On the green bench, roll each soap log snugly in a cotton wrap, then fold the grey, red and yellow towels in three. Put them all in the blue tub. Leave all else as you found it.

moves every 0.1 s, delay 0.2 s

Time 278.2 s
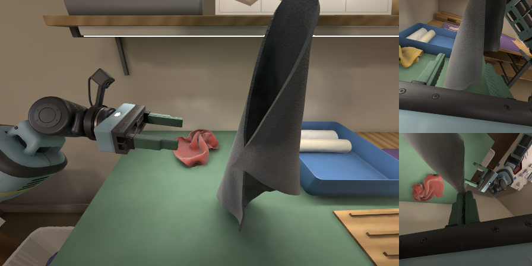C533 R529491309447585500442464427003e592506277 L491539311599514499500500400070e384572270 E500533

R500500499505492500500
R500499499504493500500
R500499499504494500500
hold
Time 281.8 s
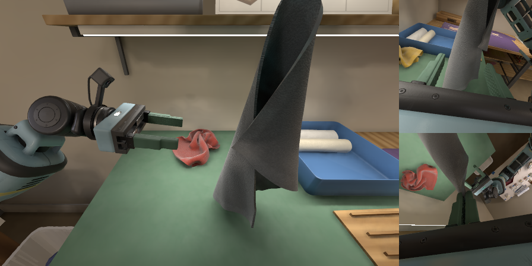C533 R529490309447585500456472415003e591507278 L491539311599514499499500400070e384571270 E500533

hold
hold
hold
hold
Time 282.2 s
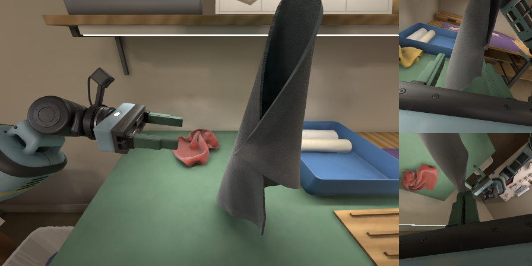C533 R529490309447585500456472415003e591507278 L491539311599514499499500400070e384571270 E500533

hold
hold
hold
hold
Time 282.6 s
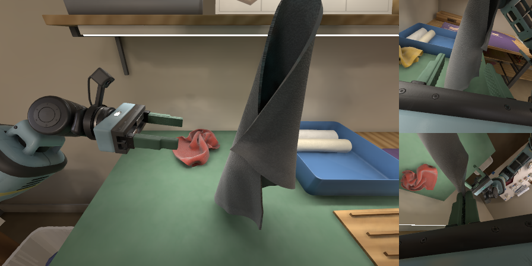C533 R529490309447585500456472415003e591507278 L491539311599514499499500400070e384571270 E500533

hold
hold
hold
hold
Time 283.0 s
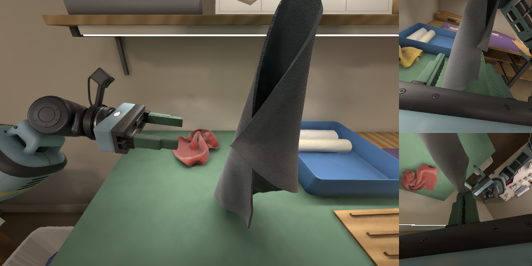C533 R529490309447585500456472415003e591507278 L491539311599514499499500400070e384571270 E500533

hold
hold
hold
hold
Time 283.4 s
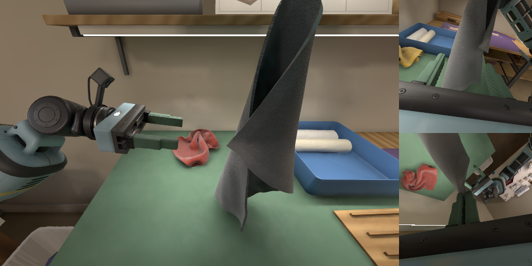C533 R529490309447585500456472415003e591507278 L491539311599514499499500400070e384571270 E500533

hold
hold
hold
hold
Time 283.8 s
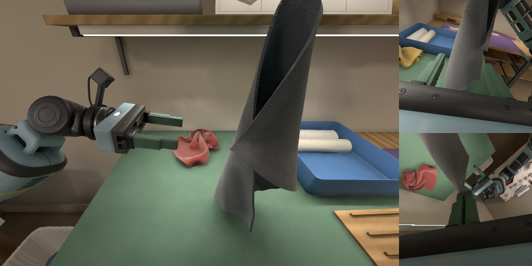C533 R529490309447585500456472415003e591507278 L491539311599514499499500400070e384571270 E500533

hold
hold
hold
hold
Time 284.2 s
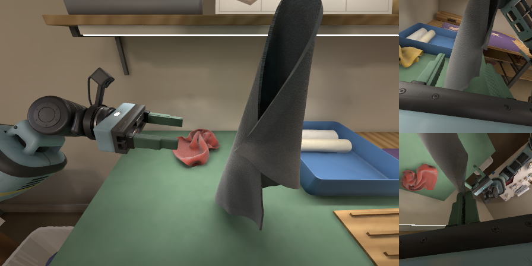C533 R529490309447585500456472415003e591507278 L491539311599514499499500400070e384571270 E500533

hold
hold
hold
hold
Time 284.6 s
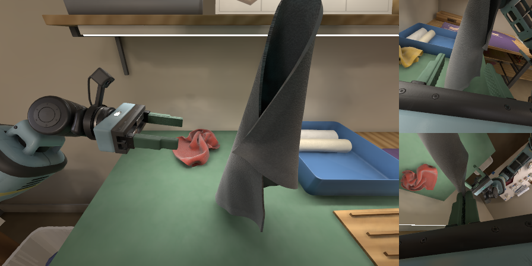C533 R529490309447585500456472415003e591507278 L491539311599514499499500400070e384571270 E500533

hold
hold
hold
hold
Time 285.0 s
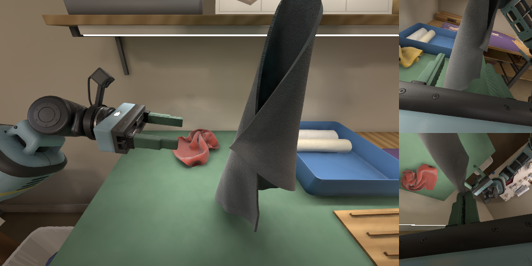C533 R529490309447585500456472415003e591507278 L491539311599514499499500400070e384571270 E500533

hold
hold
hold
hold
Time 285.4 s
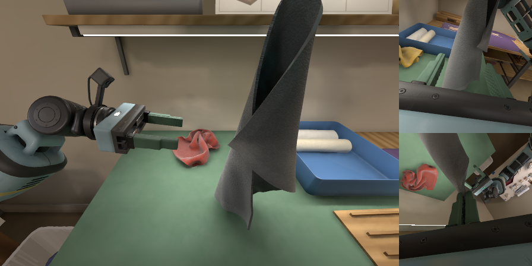C533 R529490309447585500456472415003e591507278 L491539311599514499499500400070e384571270 E500533

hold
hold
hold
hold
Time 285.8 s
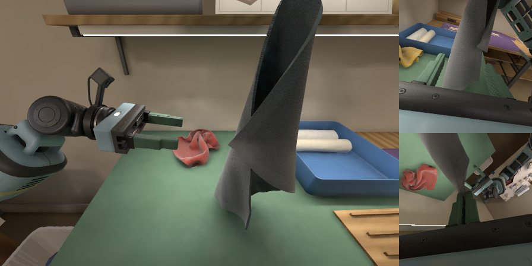C533 R529490309447585500456472415003e591507278 L491539311599514499499500400070e384571270 E500533

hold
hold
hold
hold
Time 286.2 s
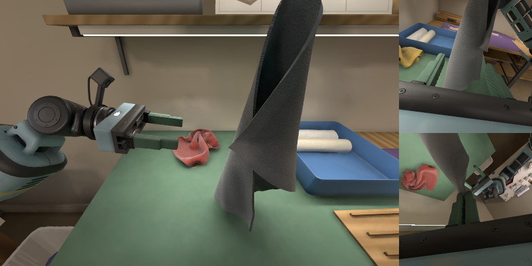C533 R529490309447585500456472415003e591507278 L491539311599514499499500400070e384571270 E500533

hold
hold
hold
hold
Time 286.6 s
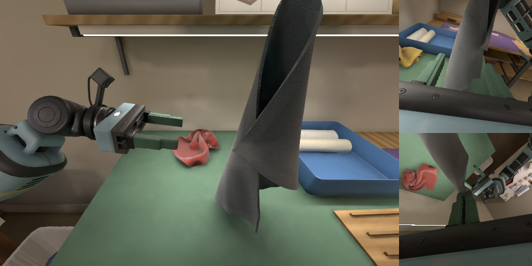C533 R529490309447585500456472415003e591507278 L491539311599514499499500400070e384571270 E500533

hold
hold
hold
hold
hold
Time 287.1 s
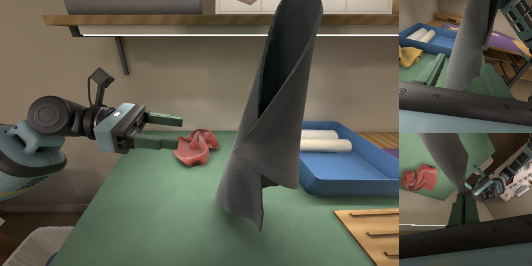C533 R529490309447585500456472415003e591507278 L491539311599514499499500400070e384571270 E500533

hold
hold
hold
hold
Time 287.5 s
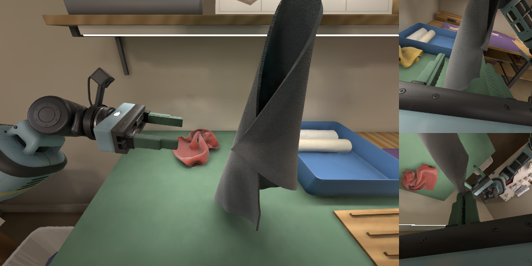C533 R529490309447585500456472415003e591507278 L491539311599514499499500400070e384571270 E500533

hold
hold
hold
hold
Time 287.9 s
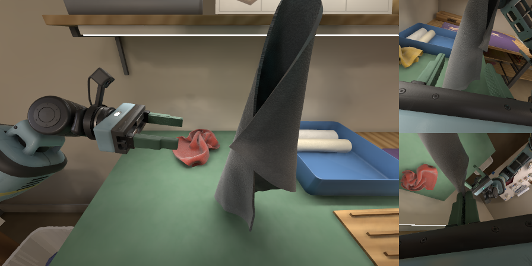C533 R529490309447585500456472415003e591507278 L491539311599514499499500400070e384571270 E500533

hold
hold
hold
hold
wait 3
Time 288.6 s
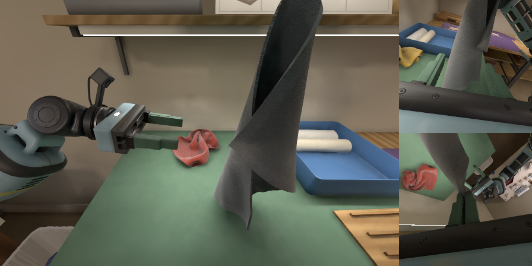C533 R529490309447585500456472415003e591507278 L491539311599514499499500400070e384571270 E500533

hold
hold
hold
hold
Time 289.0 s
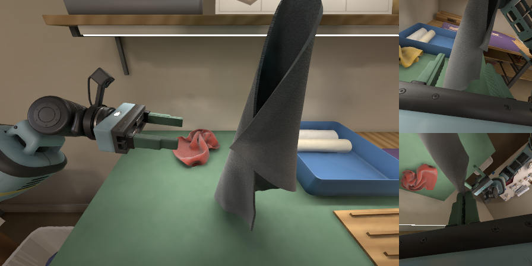C533 R529490309447585500456472415003e591507278 L491539311599514499499500400070e384571270 E500533

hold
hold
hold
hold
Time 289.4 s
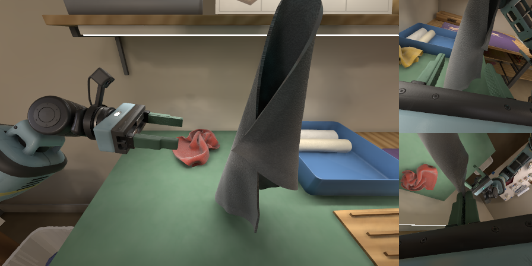C533 R529490309447585500456472415003e591507278 L491539311599514499499500400070e384571270 E500533

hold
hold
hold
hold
